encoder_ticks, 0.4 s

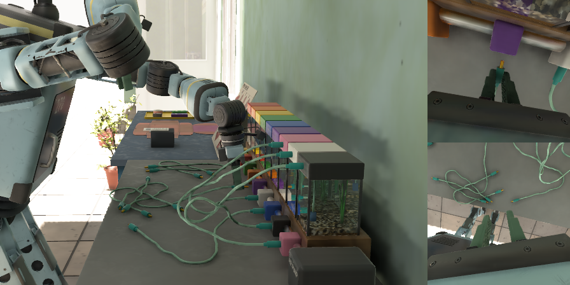R joints 116 40 -60 140 110 -103 77, 284 -138 1174, 19 10 -98, 44 -90 -1, 30. L joints 99 0 -103 55 84 -71 58, 584 -4 877, 13 0 -99, 0 -100 0, 12. Torso joints 476. Base. Camera 420 -1527 1294, 6 98 -19, 100 -6 1
3372,2502,1360,3636,3304,873,2925,30,3174,2051,876,2673,3009,1245,2703,12,476,0,0,2048

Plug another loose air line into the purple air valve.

3372,2502,1360,3636,3304,874,2925,30,3166,2040,882,2628,3014,1246,2668,0,476,0,0,2048
